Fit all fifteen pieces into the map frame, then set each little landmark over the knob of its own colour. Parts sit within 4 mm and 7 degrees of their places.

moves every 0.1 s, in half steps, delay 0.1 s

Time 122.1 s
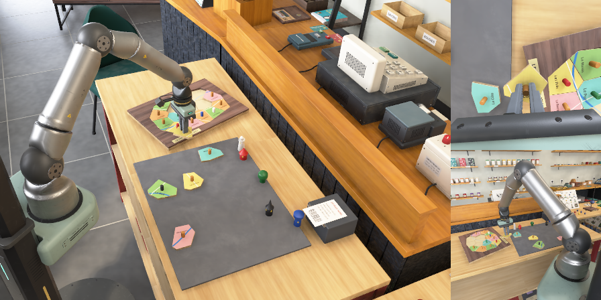C541 R465768590500600500452500587010e410653544

R488500552502536499500
R488498552499538498500
R486500553500538500500
R486500553500536500500
R486500553500536500500
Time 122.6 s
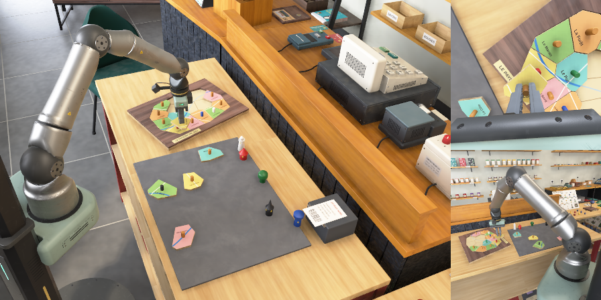C541 R462768605500600500486500599010e406659553

R487500555500536500500
R486500553500536500500
R486500553500538500500
R486500553502538499500
R488498552502536499500
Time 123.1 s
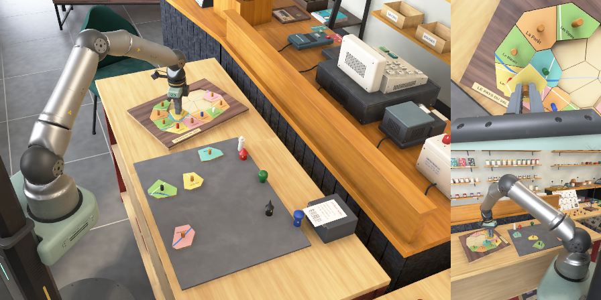C541 R458768620500600500522500598010e402667562

R488498552500536500500
R487500555500536500500
R486502553500536500500
R486502553500536500500
R488506552502536499500
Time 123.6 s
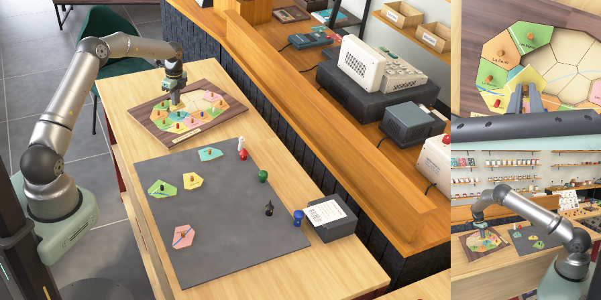C541 R454768635500600500554500584010e399676570

R489512550502534499500
R491518537500526500500
R495522523500516500500
R497514511
hold
